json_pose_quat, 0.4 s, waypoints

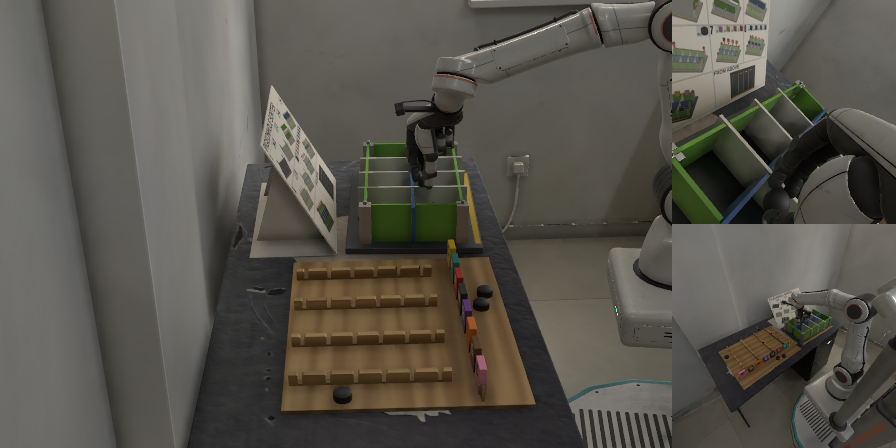R 593 -97 152, -1 0 -100, 39 -92 -1, 23, tips 21 44 176, 34 87 178, 8 89 177, -14 60 80, -31 59 72. Base. Camera 462 1778 941, 16 -89 -43, -99 -16 -3
{"arm": {"position": [0.593, -0.097, 0.152], "rotation": [0.003, -0.980, -0.197, 0.006], "gripper": 0.023, "thumb": [0.021, 0.044, 0.176], "index": [0.034, 0.087, 0.178], "middle": [0.008, 0.089, 0.177], "ring": [-0.014, 0.060, 0.080], "little": [-0.031, 0.059, 0.072]}, "base": [0.000, 0.000, 0.000]}

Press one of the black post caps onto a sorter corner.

{"arm": {"position": [0.669, -0.227, 0.158], "rotation": [-0.003, -0.959, -0.282, -0.003], "gripper": 0.008, "thumb": [0.022, 0.057, 0.173], "index": [0.033, 0.080, 0.176], "middle": [0.009, 0.082, 0.176], "ring": [-0.014, 0.060, 0.079]}}
